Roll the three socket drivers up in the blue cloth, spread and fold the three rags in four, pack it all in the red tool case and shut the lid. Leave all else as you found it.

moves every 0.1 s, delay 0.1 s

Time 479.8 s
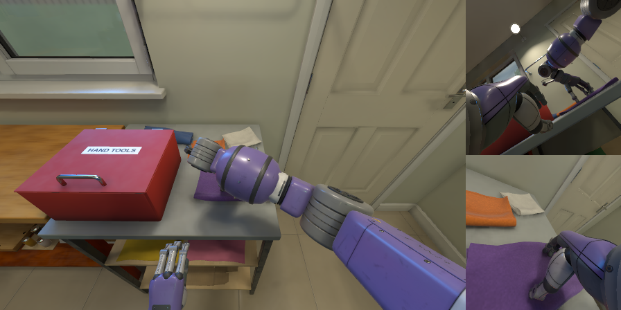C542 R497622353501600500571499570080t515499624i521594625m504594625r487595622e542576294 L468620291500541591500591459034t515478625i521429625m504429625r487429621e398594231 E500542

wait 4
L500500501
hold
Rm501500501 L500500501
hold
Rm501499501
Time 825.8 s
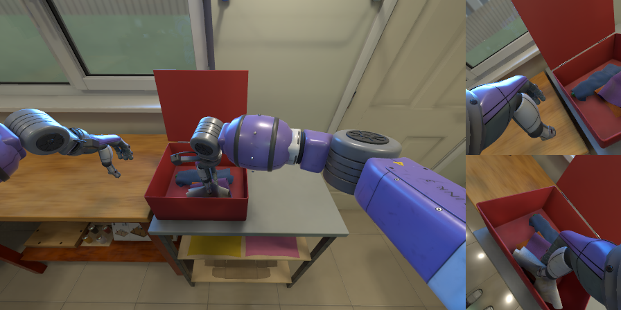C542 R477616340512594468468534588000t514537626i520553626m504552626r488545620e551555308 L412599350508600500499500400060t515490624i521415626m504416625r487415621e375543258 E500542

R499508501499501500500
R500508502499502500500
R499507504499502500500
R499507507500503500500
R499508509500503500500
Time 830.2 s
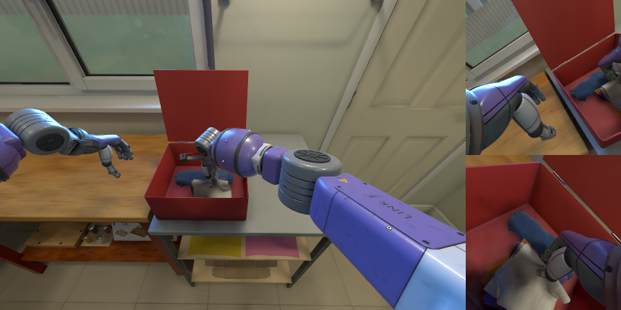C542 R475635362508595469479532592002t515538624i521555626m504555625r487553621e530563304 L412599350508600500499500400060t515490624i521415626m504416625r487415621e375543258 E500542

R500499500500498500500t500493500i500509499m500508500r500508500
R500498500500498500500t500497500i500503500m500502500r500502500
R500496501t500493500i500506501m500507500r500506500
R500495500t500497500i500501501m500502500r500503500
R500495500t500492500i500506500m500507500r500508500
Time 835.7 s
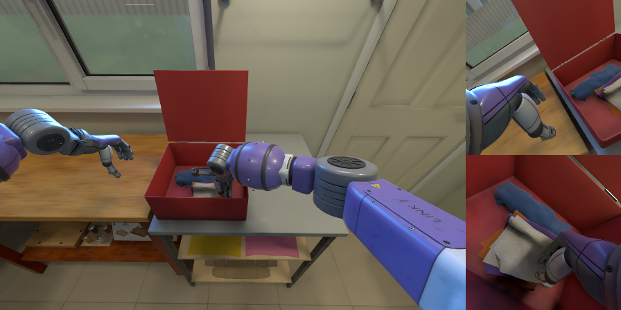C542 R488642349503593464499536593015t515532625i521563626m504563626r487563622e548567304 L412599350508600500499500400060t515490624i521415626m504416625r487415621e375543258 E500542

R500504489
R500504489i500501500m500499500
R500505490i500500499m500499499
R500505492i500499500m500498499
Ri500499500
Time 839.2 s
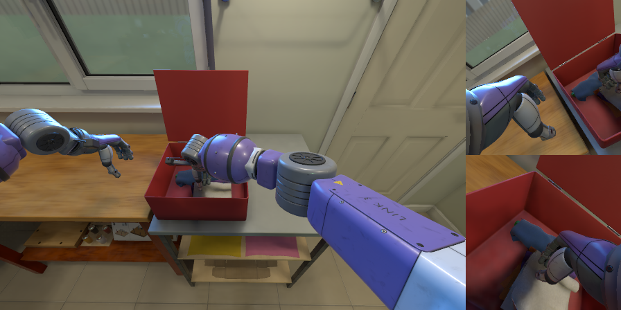C542 R467635359498597474497526597014t515532625i521561625m504562625r487563622e529564303 L412599350508600500499500400060t515490624i521415626m504416625r487415621e375543258 E500542

R500508503
R500509502
R500508501
R500507501
R500505501
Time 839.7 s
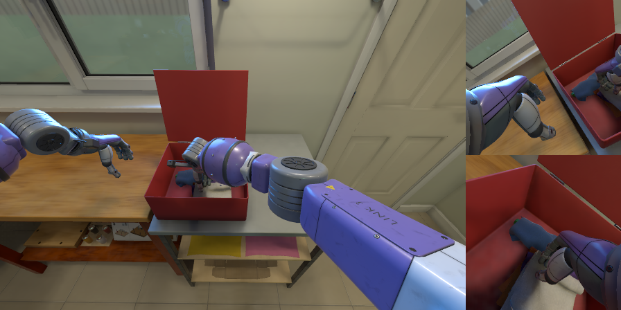C542 R467639360498597474497526597014t515532625i521561625m504562625r487562622e525565302 L412599350508600500499500400060t515490624i521415626m504416625r487415621e375543258 E500542

R500503501
hold
hold
R500500500
R500495500
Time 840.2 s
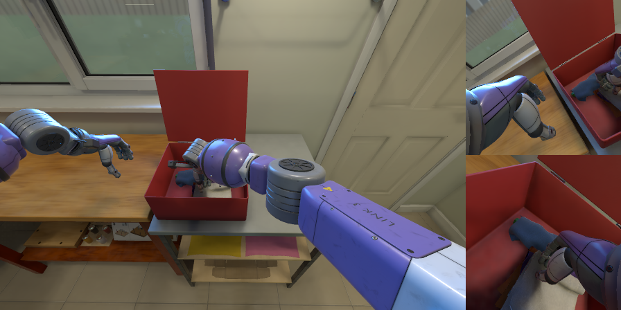C542 R467640361498597474497525597014t515532625i521561625m504562625r488562621e524566301 L412599350508600500499500400060t515490624i521415626m504416625r487415621e375543258 E500542

R501490499m500501501
R502486499
R504484498e514491508
R507485497m500499500e518491508
R512489495e522495506
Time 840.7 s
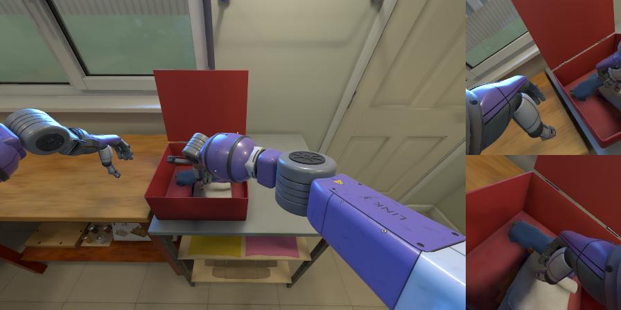C542 R468634360498597475497525597015t515532625i521561625m504563626r487562622e528563304 L412599350508600500499500400060t515490624i521415626m504416625r487415621e375543258 E500542

R516491493e527497505
R518493491e528497504
R518495491
R514496493
R508498496
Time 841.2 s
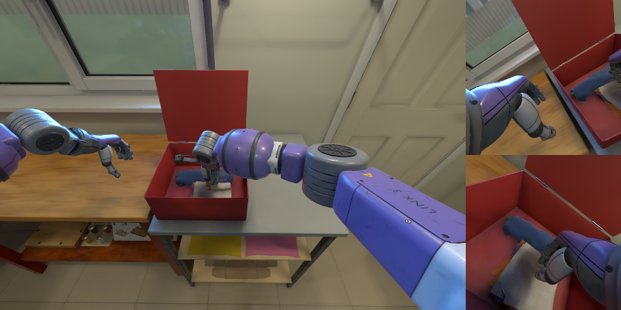C542 R476630356498597475497525597014t515532625i521561625m504561626r487562622e541561306 L412599350508600500499500400060t515490624i521415626m504416625r487415621e375543258 E500542

hold
R501500500
hold
R502501500
R508503500501501500500
R515506500503502501500
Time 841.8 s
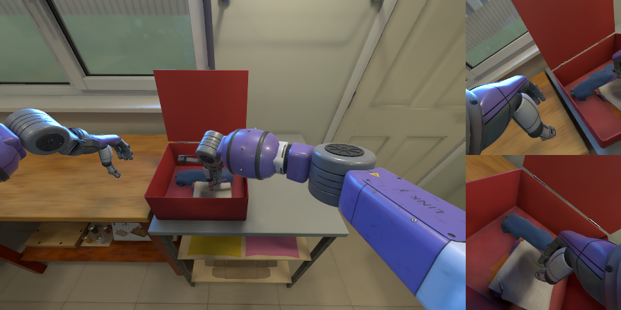C542 R478630355498597474497525597014t515532625i521561625m504561626r487562622e544561306 L412599350508600500499500400060t515490624i521415626m504416625r487415621e375543258 E500542

R518507500504502501500
R517508500503502500500
R512508502
R506508505
R503507507
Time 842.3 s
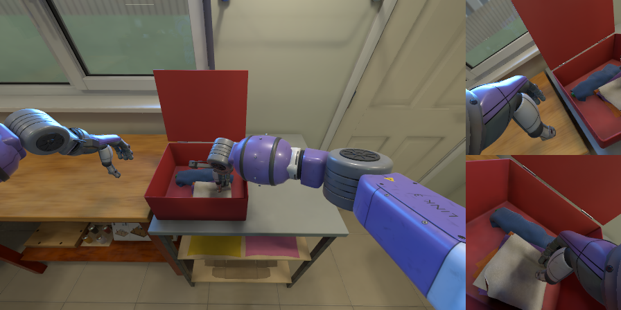C542 R485633356497598479500521598014t515532625i521561625m504561626r487562622e552563305 L412599350508600500499500400060t515490624i521415626m504416625r487415621e375543258 E500542

R501507507501500500500
R501507505
R500508503
R499508502
R499508502
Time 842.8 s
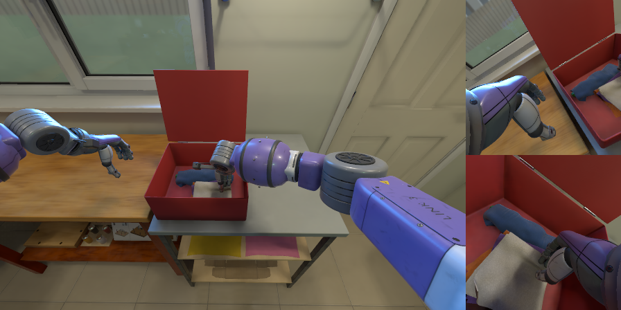C542 R487637359497598480500520598014t515532625i521561625m504561626r487562622e550565305 L412599350508600500499500400060t515490624i521415626m504416625r487415621e375543258 E500542

R500507501
R500505501
Rm500501500
hold
Rm500502500
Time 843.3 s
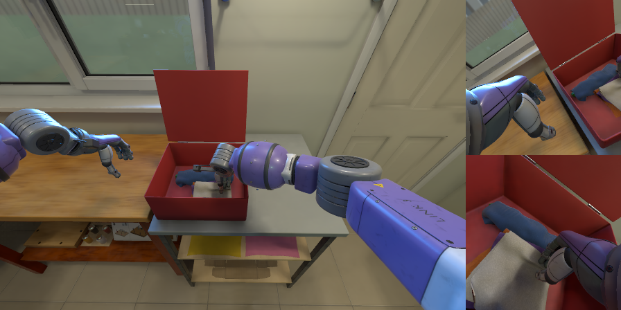C542 R486640359497598480500520598014t515532625i521561625m504561625r487562622e549566304 L412599350508600500499500400060t515490624i521415626m504416625r487415621e375543258 E500542

R501500500i500501500
R501496500m500503501
R500490500
R500484500
R500480499m500499500e506487505
R500475500
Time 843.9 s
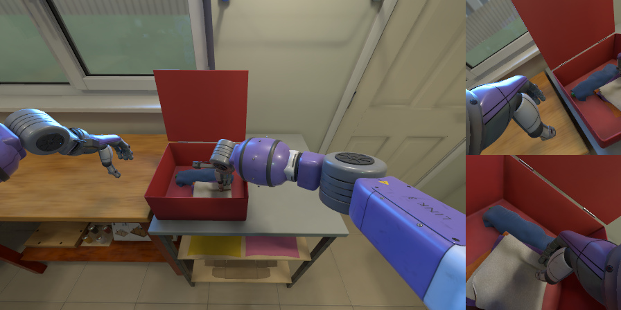C542 R487635359497598480500520598015t515532625i521562625m504563626r487562622e550565305 L412599350508600500499500400060t515490624i521415626m504416625r487415621e375543258 E500542

R501472501
R502469502
R503469501
R502471501
R502476502
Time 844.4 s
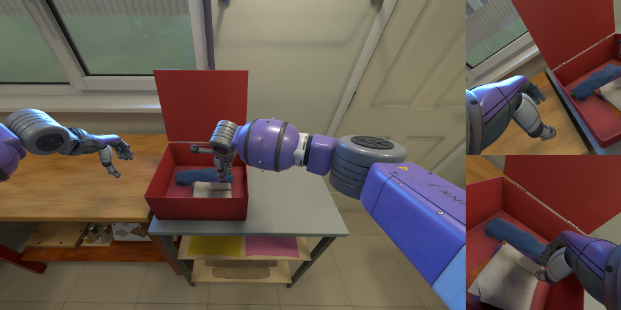C542 R487620359497598480500520598015t515532625i521562625m504562625r487562622e554557307 L412599350508600500499500400060t515490624i521415626m504416625r487415621e375543258 E500542

R501487501
hold
hold
hold
R501495500t500499500m500501500r500501500 L504492503t500499500r500502500
R502490500501500500500t500497500i500502500m500502500r500502500 L508484507499500500500t500494500i500502500m500502500r500504500
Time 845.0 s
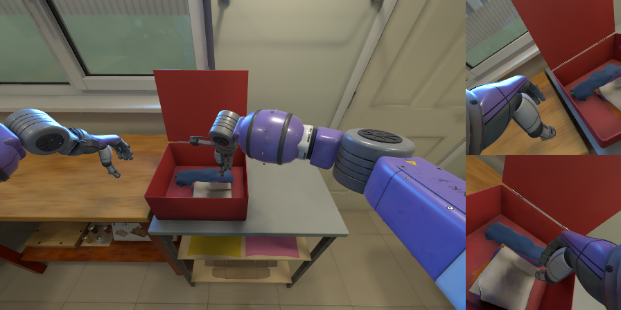C542 R488615360497598480500520598015t515532625i521562625m504562625r487562622e555554308 L412599350508600500499500400060t515490624i521415626m504416625r487415621e375543258 E500542

R504485499502500500500e507489501 L512478510t500498500i500501500r500502500
R507486499502500499500m500502500r500502500 L513476510499500501500t500496500i500504500m500505500r500504500
R509484498502500499500t500498500i500502500m500502500r500502500 L516471512499500501500
R511484498502500500500t500498500i500502500m500502500r500502500 L518469513498500501500t500496500i500504500m500505500r500505500
R513484498502500500500t500497500i500503500m500503500r500503500 L519469513i500505500
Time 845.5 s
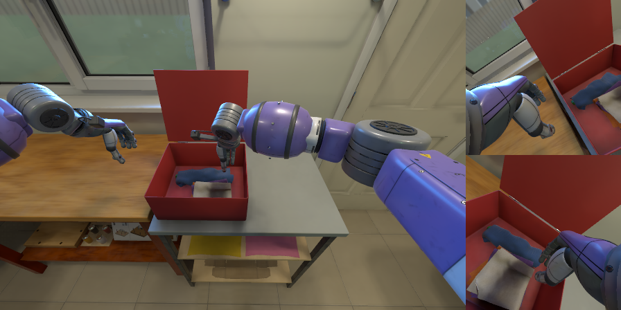C542 R490609360498598483500517599020t515529625i521564625m504565625r487565622e559550308 L418588355508600499499499400052t515486624i521419626m504420625r487420621e378542265 E500542

R513485498503500499500r500502500 L520468513498501500500t500497500i500502500m500501500r500504500
R514487497503500499500t500497500i500503500m500503500r500503500 L521468513498501500500t500499500i500502500m500502500r500502500
R516490497503500499500 L521468513498500501500t500496500i500505500m500505500r500504500
R520492498503500500500t500496500i500504500m500504500r500504500 L523467513498500501500t500499500i500502500m500501500
R525494497503500500500t500498500i500502500m500502500r500502500 L525467513498500501500t500493499i500505499m500501500r500504500e519484526
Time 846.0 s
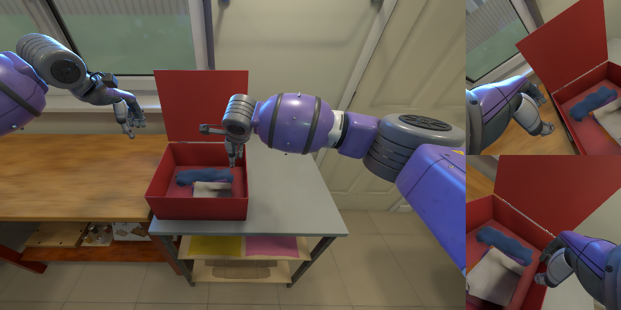C542 R498601358499599488500512599028t515525625i521568625m504568626r487569622e567547307 L428571361507600495499495400044t515482624i521423626m504425625r487425621e385538277 E500542

R534495496503500499500t500495500i500504500m500505500r500505500 L528465513498501501500t500496500i500504500m500503500e523481527
R540495496503500499500t500498500i500501500m500501500r500502500 L530463513497501501500t500498500i500503500m500502500r500503500e527480528
R544494496504499500500t500495500i500505500m500505500r500505500 L532462513497501500500t500495499i500505499m500503499e530479527
R545497495503500500500t500498500i500502500m500501500r500501500 L532465513497500501500t500497500i500504500m500504500r500503500
R545497495503500499500t500495500i500505500m500505500r500505500e536494477 L530467512498500501500t500499500i500502500m500501500
